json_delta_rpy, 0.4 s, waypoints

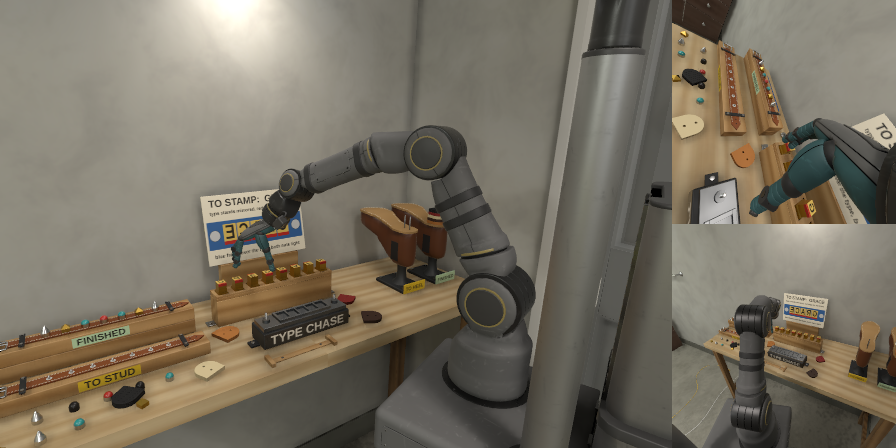R 578 72 189, -1 0 -100, 93 37 -1, 78, tips 13 -6 105, 18 84 106, 3 85 105. Base. Camera -108 665 527, 58 -77 -26, -79 -61 2

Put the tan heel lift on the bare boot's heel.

{"arm": {"position": {"x": 68.7, "y": 41.1, "z": -134.6}, "rotation": {"roll": 0.0, "pitch": -0.6, "yaw": 7.1}, "thumb": {"thumb_x": 0.1, "thumb_y": -0.5, "thumb_z": 0.3}, "index": {"index_x": 0.1, "index_y": 1.3, "index_z": 0.0}}, "base": {"forward": -0.2, "left": -0.1, "turn_left": 0.0}}
